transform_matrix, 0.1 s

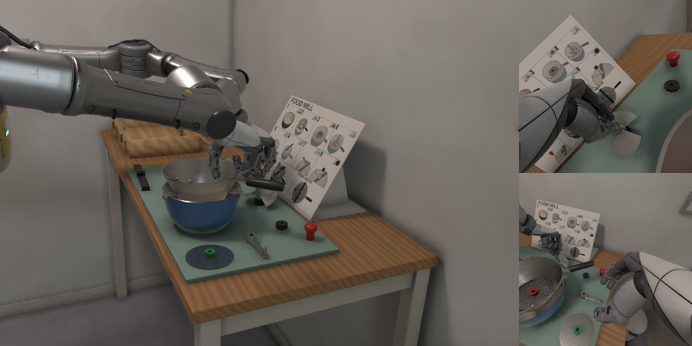R 551 -397 238, 0 43 -90, 100 -1 0, 45, tips 14 20 134, 26 81 135, 7 81 136, -11 43 71. L 750 -100 111, 0 1 -100, -96 26 0, 3, tips 17 -40 134, 26 -59 135, 7 -60 135, -11 -44 68. Base. Camera 220 -1248 560, 40 85 -34, 91 -41 4
right matrix: 0.012 1.000 0.001 0.551 0.904 -0.012 0.427 -0.397 0.427 -0.004 -0.904 0.238; gripper: 0.045; thumb: 0.014 0.020 0.134; index: 0.026 0.081 0.135; middle: 0.007 0.081 0.136; ring: -0.011 0.043 0.071
left matrix: -0.264 -0.965 -0.002 0.750 -0.964 0.264 0.008 -0.100 -0.007 0.004 -1.000 0.111; gripper: 0.003; thumb: 0.017 -0.040 0.134; index: 0.026 -0.059 0.135; middle: 0.007 -0.060 0.135; ring: -0.011 -0.044 0.068
base: 0.000 0.000 0.000

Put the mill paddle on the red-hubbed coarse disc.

right ring: -0.011 0.044 0.071
left matrix: -0.247 -0.969 -0.003 0.750 -0.969 0.247 0.009 -0.099 -0.008 0.005 -1.000 0.134; gripper: 0.000; thumb: 0.017 -0.051 0.131; index: 0.024 -0.052 0.132; middle: 0.007 -0.055 0.133; ring: -0.011 -0.044 0.064
